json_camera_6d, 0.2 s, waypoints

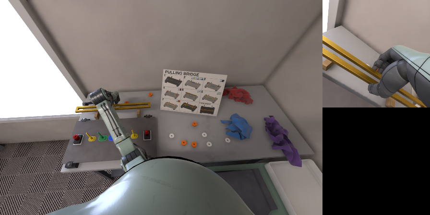R -317 -8 887, 0 60 80, -7 -80 60, 36, tips 19 27 148, 31 82 150, 9 83 149, -13 49 70. Base. Head 10 53. Camera 827, 0 -60 -80
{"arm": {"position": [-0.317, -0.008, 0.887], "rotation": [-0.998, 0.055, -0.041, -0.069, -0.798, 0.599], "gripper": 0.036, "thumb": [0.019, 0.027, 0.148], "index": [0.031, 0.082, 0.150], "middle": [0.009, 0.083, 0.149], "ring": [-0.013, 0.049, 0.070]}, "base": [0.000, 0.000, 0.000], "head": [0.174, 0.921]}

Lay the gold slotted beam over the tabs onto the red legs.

{"arm": {"position": [-0.315, -0.003, 0.845], "rotation": [-0.998, 0.057, -0.038, -0.069, -0.795, 0.603], "gripper": 0.022, "thumb": [0.021, 0.053, 0.142], "index": [0.029, 0.069, 0.147], "middle": [0.008, 0.072, 0.146], "ring": [-0.013, 0.050, 0.069]}, "base": [0.000, 0.000, 0.000], "head": [0.172, 0.921]}
